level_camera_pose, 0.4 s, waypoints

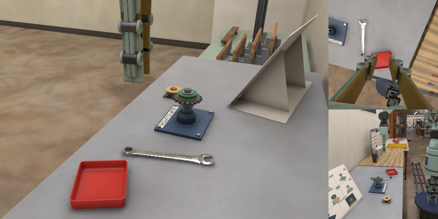R -43 172 506, 0 100 -2, -20 -2 -98, 36. Camera 457, 1 46 89, 100 -2 0
R489543376500600498480498402036

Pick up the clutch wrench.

R495555397500600500476500403036
